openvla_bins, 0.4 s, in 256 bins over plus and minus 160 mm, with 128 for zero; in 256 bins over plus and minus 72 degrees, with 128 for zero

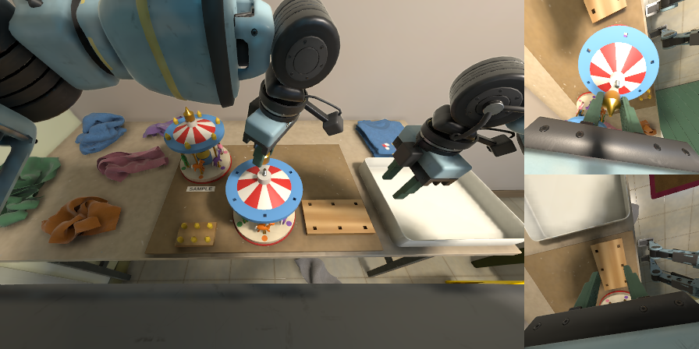R 299 22 394, 0 62 78, 1 78 -62, 43. L 2 -41 370, -20 50 84, -55 66 -52, 29. Base. Head 0 51. Camera 536, 0 -62 -78

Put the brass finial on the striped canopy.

128 128 128 128 128 128 99 128 133 125 128 124 123 37 128 128 128 128 128
